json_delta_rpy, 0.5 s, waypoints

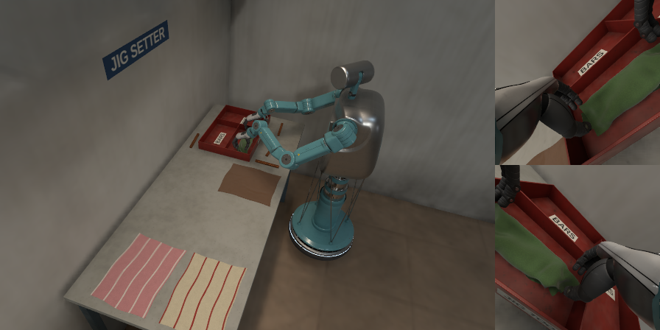R 623 -92 59, 0 0 -100, 100 1 0, 37, tips 15 21 125, 21 73 125, 4 73 125. L 620 110 59, 0 0 -100, -100 -1 0, 39, tips 15 -20 124, 21 -74 125, 4 -74 125. Base. Camera 169 1612 1292, 20 -73 -66, -95 -31 6

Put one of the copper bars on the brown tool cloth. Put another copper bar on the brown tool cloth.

{"right": {"position": {"x": -15.6, "y": -1.0, "z": 53.9}, "rotation": {"roll": 0.0, "pitch": 0.1, "yaw": 0.0}, "grip": 0.40, "thumb": {"thumb_x": 0.1, "thumb_y": -1.2, "thumb_z": 0.0}, "index": {"index_x": 0.0, "index_y": 0.8, "index_z": 0.0}, "middle": {"middle_x": 0.0, "middle_y": 0.9, "middle_z": 0.0}}, "left": {"position": {"x": -15.2, "y": 0.9, "z": 54.4}, "rotation": {"roll": 0.0, "pitch": 0.1, "yaw": 0.0}, "grip": 0.42, "thumb": {"thumb_x": 0.2, "thumb_y": 0.0, "thumb_z": 0.0}, "index": {"index_x": 0.0, "index_y": -0.7, "index_z": 0.0}, "middle": {"middle_x": 0.0, "middle_y": -0.7, "middle_z": 0.0}}}
